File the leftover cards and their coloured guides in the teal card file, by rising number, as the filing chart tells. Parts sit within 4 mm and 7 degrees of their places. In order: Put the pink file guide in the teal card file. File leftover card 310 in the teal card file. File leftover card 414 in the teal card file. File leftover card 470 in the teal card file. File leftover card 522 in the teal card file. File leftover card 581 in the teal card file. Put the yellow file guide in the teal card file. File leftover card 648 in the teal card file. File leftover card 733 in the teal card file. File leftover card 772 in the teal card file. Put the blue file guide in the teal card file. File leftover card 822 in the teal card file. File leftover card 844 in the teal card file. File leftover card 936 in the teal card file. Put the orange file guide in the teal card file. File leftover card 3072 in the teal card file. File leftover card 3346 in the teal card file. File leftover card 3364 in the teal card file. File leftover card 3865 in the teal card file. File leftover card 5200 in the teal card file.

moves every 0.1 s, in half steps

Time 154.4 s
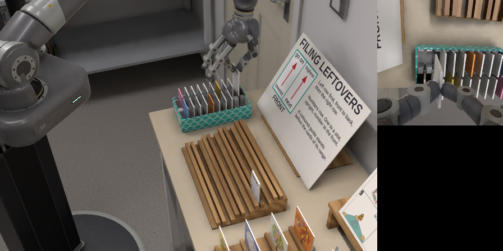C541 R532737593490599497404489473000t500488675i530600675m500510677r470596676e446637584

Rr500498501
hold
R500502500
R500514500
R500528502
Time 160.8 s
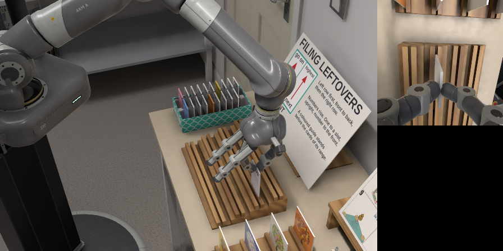C541 R539743491491600498404490474000t500488675i530618662m500510677r470618662e470632542

R498444578i500492506r500492506
R498462597i500492505r500492505
R497480601i500492505r500492505
R498492603i500492505r500492505
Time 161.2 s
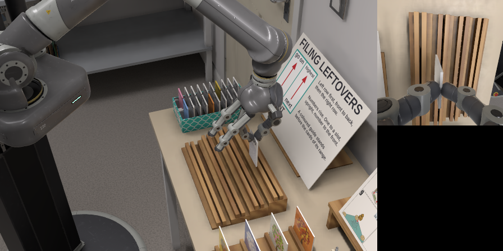C541 R539734511490600498404490474000t500488675i530608669m500510677r470608669e463627553

R498496605i500492505r500492505
R498502607i500492504r500492505
R498504607i500491504r500493504
R498506605
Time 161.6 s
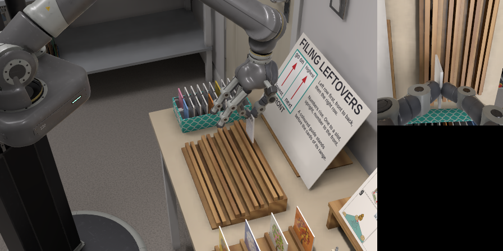C541 R539734535490599498404490474000t500488675i530598674m500510677r470599675e458627564

R498506603
R498506603
R496506605
R498506605
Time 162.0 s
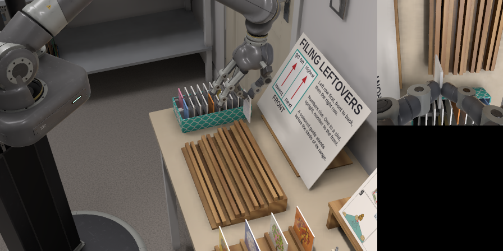C541 R538735559490599498404490474000t500488675i530595676m500510677r470597676e454631572

R498506605500498500500
R498506605
R497506601
R497506589
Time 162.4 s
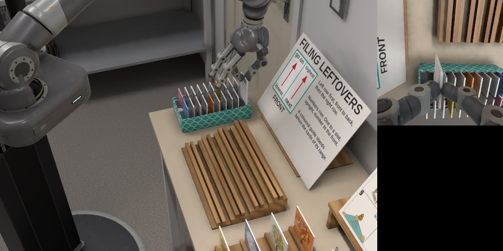C541 R538737582490599497404489473000t500488675i530595676m500510677r470597676e451637579

R498504574
R500502549
R500502529
R501500512
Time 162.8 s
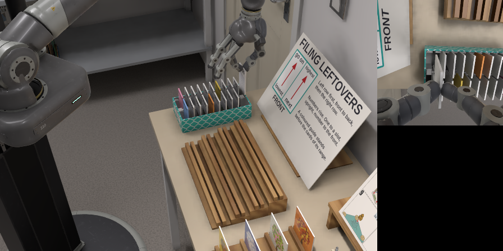C541 R538738594490599497404489473000t500488675i530595676m500510677r470597676e451641582

hold
hold
hold
hold
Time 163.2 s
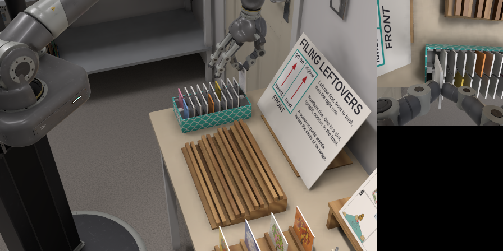C541 R538737595490599497404489473000t500488675i530595676m500510677r470597676e451641582

R500514500
R500530500500502500500
R500544500
R500548502
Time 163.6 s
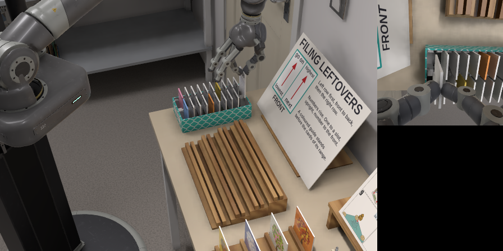C541 R538743595490599497404489474000t500488675i530595676m500510677r470597676e452644583

R500540502
R498528500
R501516494
R502512489
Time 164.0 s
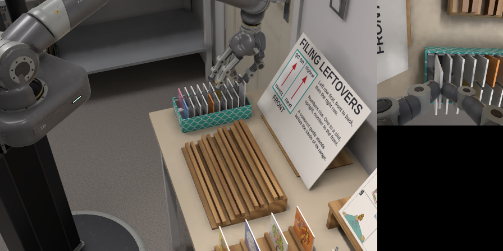C541 R538750595490599497404489474000t500488675i530595676m500510677r470597676e453648583

R503518493
R500526500
R501536504498500500500
R501542504498500502500
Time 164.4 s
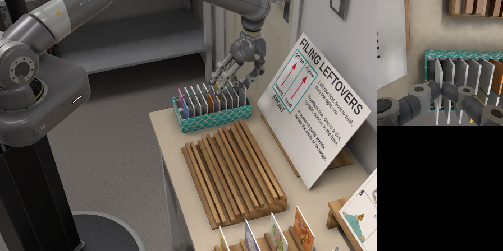C541 R538756594489599497404489474000t500488675i530595676m500510677r470597676e454652583

R502538502e509536502
R502526500e505524503
R500512500500500500500
R500502500
